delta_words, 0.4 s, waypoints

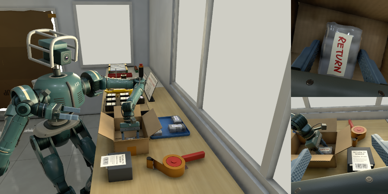R -317 398 816, 95 24 20, 25 -17 -95, 110. L -88 661 965, 7 91 -41, -99 1 -14, 70. Base. Camera 690, 0 36 93, 100 1 0

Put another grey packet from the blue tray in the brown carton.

R right 0 L right 15 up 85 away 13 tipaway 0 B500500500
